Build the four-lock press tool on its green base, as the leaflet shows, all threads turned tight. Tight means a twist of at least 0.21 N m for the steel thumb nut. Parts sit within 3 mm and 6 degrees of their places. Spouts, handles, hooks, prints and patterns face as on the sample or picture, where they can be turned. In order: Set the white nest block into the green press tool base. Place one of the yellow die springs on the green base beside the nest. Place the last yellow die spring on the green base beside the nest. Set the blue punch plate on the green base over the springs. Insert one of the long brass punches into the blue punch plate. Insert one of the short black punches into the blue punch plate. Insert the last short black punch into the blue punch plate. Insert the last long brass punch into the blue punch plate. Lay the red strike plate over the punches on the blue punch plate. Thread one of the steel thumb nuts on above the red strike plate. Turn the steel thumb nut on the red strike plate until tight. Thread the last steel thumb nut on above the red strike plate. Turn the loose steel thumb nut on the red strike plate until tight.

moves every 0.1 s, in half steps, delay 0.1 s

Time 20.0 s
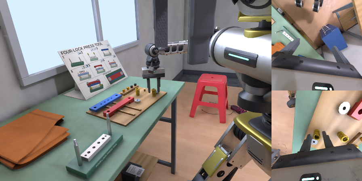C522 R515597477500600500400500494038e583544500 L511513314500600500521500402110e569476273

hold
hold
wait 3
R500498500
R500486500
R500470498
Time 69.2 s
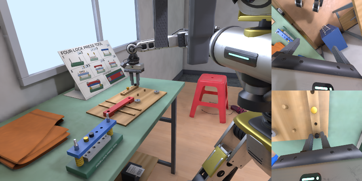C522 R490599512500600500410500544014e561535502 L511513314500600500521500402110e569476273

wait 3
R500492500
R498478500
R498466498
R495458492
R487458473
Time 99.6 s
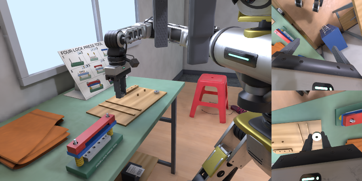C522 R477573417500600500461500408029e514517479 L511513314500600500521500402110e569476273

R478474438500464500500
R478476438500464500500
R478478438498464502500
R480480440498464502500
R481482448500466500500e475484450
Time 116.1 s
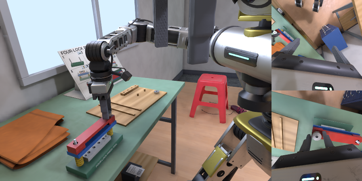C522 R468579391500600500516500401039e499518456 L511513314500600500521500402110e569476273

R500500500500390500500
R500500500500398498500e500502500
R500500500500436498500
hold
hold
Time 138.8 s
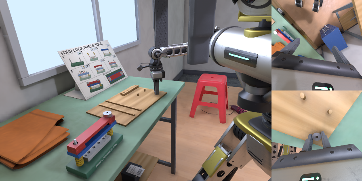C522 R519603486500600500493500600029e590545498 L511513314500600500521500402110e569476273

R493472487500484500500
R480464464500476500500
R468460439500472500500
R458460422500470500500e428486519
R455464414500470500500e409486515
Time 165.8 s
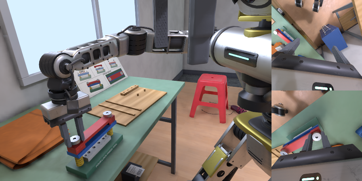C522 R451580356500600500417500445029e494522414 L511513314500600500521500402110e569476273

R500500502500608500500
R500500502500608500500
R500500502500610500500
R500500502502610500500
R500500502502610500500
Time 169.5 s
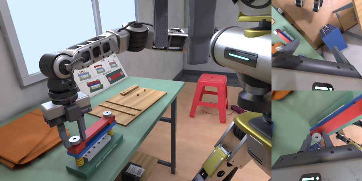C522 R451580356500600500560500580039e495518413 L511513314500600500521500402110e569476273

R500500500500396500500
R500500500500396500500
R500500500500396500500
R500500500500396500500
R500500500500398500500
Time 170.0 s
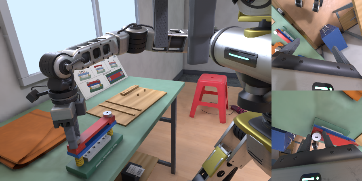C522 R451580356500600500467500594039e494520414 L511513314500600500521500402110e569476273

R500500500500398500500
R500500500500396498500
R500500500500396498500e502496498
R500500500500396500500
R500500500500396500500
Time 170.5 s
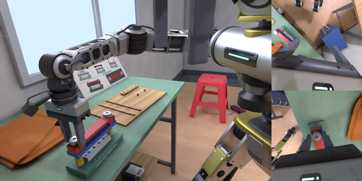C522 R451580356500600500403500526039e494520413 L511513314500600500521500402110e569476273

R500500500500396500500
R500500500498396500500
R500500500500396500500
R500500500500404500500
R500500500500440500500
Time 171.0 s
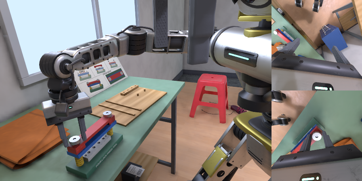C522 R451580356500600500423500436039e494522414 L511513314500600500521500402110e569476273

hold
hold
R500500498500500500500
hold
R500500500
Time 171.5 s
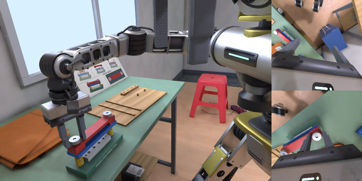C522 R451580356500600500430500429039e494522414 L511513314500600500521500402110e569476273

R500500500500500500492
hold
R500500500500500500492
hold
hold
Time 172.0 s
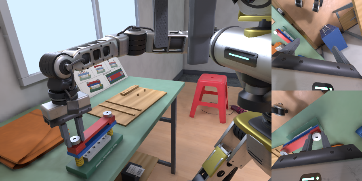C522 R451580356500600500430500429028e494522414 L511513314500600500521500402110e569476273

hold
R500500500500508500492
R500500500500542500500
R500500500500580500500
R500500500500598500500
R500500500500600500500
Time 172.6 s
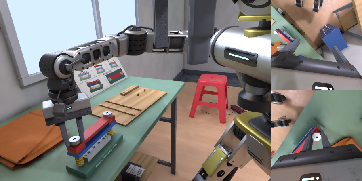C522 R451580356500600500404500472028e494522414 L511513314500600500521500402110e569476273

R500500500500602500500
R500500500500602500500
R500500500500602500500
R500500500500602500500
R500500500500600500500
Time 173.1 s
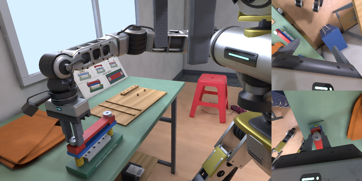C522 R451580356500600500421500562028e494521413 L511513314500600500521500402110e569476273

R500500500500600500500
R500500500500602500500
R500500500500602500500e502488496
R500500500500602500500
R500500500500602500500
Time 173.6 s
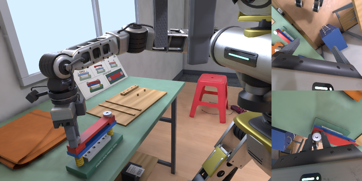C522 R451580356500600500505500600028e495519413 L511513314500600500521500402110e569476273

R500500500500600500500
R500500500500600500500
R500500500500602500500
R500500500500602500500
R500500500502602500500
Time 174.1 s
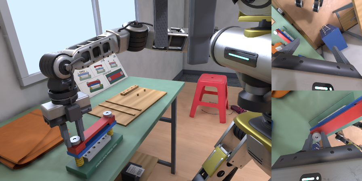C522 R451580356500600500584500554028e495518413 L511513314500600500521500402110e569476273

R500500500502602500500
R500500500500600500500
R500500500500594500500
R500500500500562500500
hold
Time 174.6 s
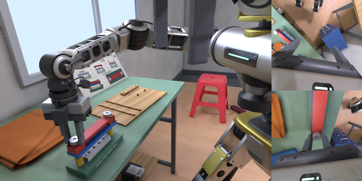C522 R451580356500600500597500476030e495516412 L511513314500600500521500402110e569476273

hold
hold
R500500502500502500540
R500500502500502500540
R500500500500500500530
hold
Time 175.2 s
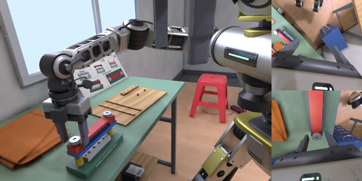C522 R451580356500600500597500474069e495516412 L511513314500600500521500402110e569476273

hold
hold
R500494500
R500480500
R500458500
R500438500
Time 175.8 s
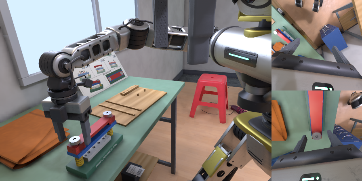C522 R451577356500600500597500474070e496514412 L511513314500600500521500402110e569476273

R500424500
R500418500
R500428500
R500448500
R500470500
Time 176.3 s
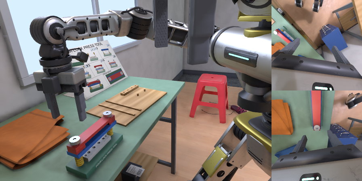C522 R451558356500600500597500474070e499506410 L511513314500600500521500402110e569476273

hold
hold
hold
hold
hold
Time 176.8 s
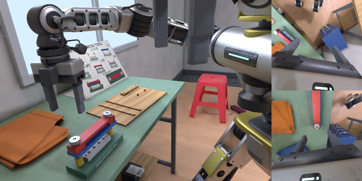C522 R451555356500600500597500474070e499506410 L511513314500600500521500402110e569476273

hold
hold
hold
hold
hold
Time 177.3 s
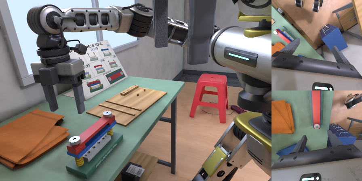C522 R451555356500600500597500474070e499506410 L511513314500600500521500402110e569476273

done
